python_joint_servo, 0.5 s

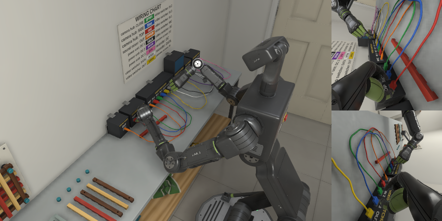R joints 36 22 -2 88 59 -85 -96, 601 -239 948, 65 0 -76, -3 100 -3, 15, tips 15 26 124, 16 68 125, 6 43 74, -10 40 66, -21 39 60. L joints 47 16 -37 76 54 -55 -76, 651 53 907, 68 0 -73, -1 100 0, 16, tips 15 -26 124, 14 -70 125, 7 -43 74, -10 -40 66, -21 -40 59. Torso joints 431. Base. Camera -107 1000 1911, 41 -67 -62, -86 -51 -1
right.servo_j([0.635, 0.392, -0.038, 1.531, 1.038, -1.479, -1.669])
right.gripper.move(0.015)
right.move_thumb(0.015, 0.026, 0.124)
right.move_index(0.016, 0.068, 0.125)
right.move_middle(0.006, 0.043, 0.074)
right.move_ring(-0.010, 0.040, 0.066)
right.move_little(-0.021, 0.039, 0.060)
left.servo_j([0.813, 0.280, -0.643, 1.330, 0.947, -0.956, -1.334])
left.gripper.move(0.016)
left.move_thumb(0.015, -0.026, 0.124)
left.move_index(0.014, -0.070, 0.125)
left.move_middle(0.007, -0.043, 0.074)
left.move_ring(-0.010, -0.040, 0.066)
left.move_little(-0.021, -0.040, 0.059)
torso.move(0.431)
base.move(0.000, 0.000, 0.000)

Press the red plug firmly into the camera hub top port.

right.servo_j([0.636, 0.391, -0.038, 1.528, 1.038, -1.479, -1.670])
right.move_middle(0.006, 0.044, 0.074)
right.move_ring(-0.010, 0.040, 0.065)
left.servo_j([0.766, 0.363, -0.630, 1.634, 0.881, -1.090, -1.132])
left.gripper.move(0.015)
left.move_index(0.015, -0.068, 0.126)
left.move_ring(-0.010, -0.040, 0.065)
left.move_little(-0.021, -0.039, 0.059)
